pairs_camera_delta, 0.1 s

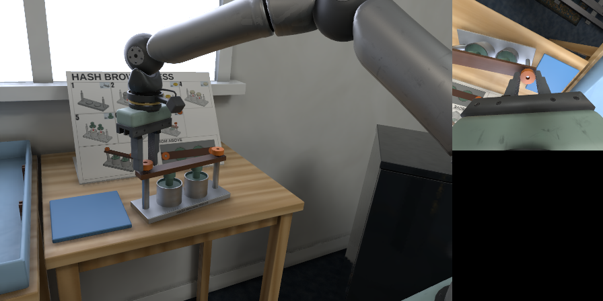R -172 25 719, -8 93 36, -54 26 -80, 32. Base. Camera 421, 8 -93 -36

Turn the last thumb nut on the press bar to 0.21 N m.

position x=+0 y=+0 z=+0 rotation rx=+0.0 ry=+0.1 rz=+0.0 grip=-31 | base forward=+0 left=+0 turn_left=+0.0
